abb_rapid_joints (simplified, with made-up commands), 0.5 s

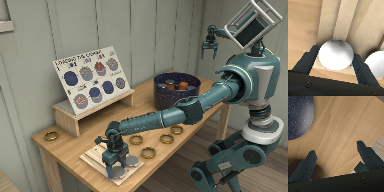R joints 117 69 -104 95 -79 101 -106, 440 -401 250, -1 0 -100, -75 -66 1, 80. L joints 94 88 -119 56 105 -70 -33, 306 710 30, 0 -1 -100, 1 -100 1, 68. Torso joints 308. Base. Camera -249 1210 765, 56 -69 -45, -77 -64 1
T_ROB_R: MoveAbsJ [117.3,68.7,-103.9,94.7,-79.2,101.3,-105.5], v10, fine, tool0;
T_ROB_R: g_MoveTo 79.9;
T_ROB_L: MoveAbsJ [94.4,87.7,-118.6,56.4,104.6,-70.2,-33.4], v10, fine, tool0;
T_ROB_L: g_MoveTo 67.9;
Set_torso [307.8];
Set_base [0.0,0.0,0.0];

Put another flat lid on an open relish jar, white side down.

T_ROB_L: MoveAbsJ [96.5,88.9,-116.5,58.3,101.4,-73.2,-31.9], v20, fine, tool0;
T_ROB_L: g_MoveTo 55.5;
Set_base [0.0,0.1,0.0];
